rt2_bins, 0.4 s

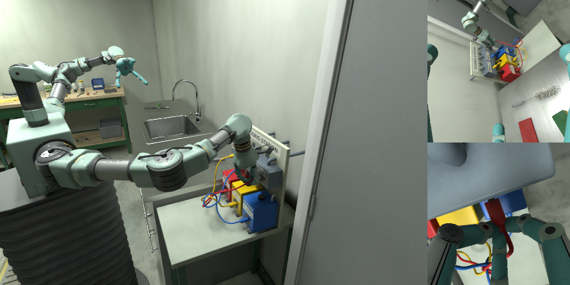R 603 -483 1072, 25 -6 -97, -88 -43 -20, 0, tips 0 -5 142, 11 8 144, -4 3 144. L 442 197 1392, 2 -93 -38, -89 16 -44, 142, tips 0 82 147, 71 -41 147, -71 -41 147. Base. Camera 52 -1006 1580, 53 73 -42, 80 -60 -2

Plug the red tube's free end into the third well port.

0 133 127 128 128 127 128 180 128 128 128 128 128 128 128 128 127 128 129 128 128 128 128 0 128 128 128 128 128 128 128 128 128 128 128 128
